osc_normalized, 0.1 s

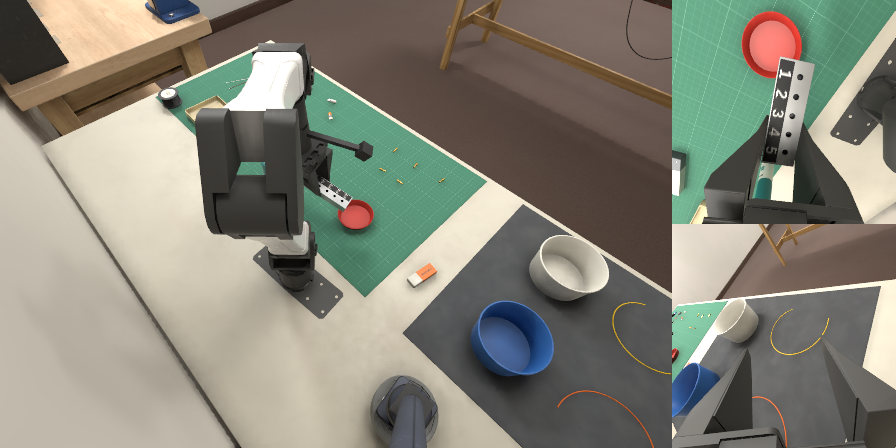R 302 -360 940, 75 55 -37, 44 -83 -35, 75. L 205 358 928, 4 -6 -100, -98 -20 -2, 32. Camera -107 47 1453, 41 37 -83, 66 -75 0

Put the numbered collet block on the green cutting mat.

[0.000, 0.000, 0.000, 0.000, 0.000, 0.000, -1.00, 0.114, -0.107, -0.045, -0.025, 0.015, -0.120, 0.43]
